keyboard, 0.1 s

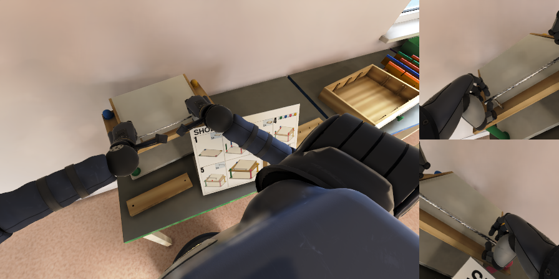R -64 533 457, -16 94 29, -44 -33 83, 7, tips 17 32 106, 18 62 108, 6 44 70, -10 41 62, -22 40 55. L -253 533 356, -9 94 34, 44 34 -83, 5, tips 18 -32 106, 19 -61 108, 7 -43 69, -10 -41 59, -22 -40 54. Base. Head -40 56. Camera 765, 0 83 55, 100 0 0

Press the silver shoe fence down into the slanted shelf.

R> d2 r1 w1 k1 x1 little 0 0 2 L> d1 r3 w1 k1 thumb -1 0 0 middle 0 0 1 ring 0 1 2 little 1 0 2
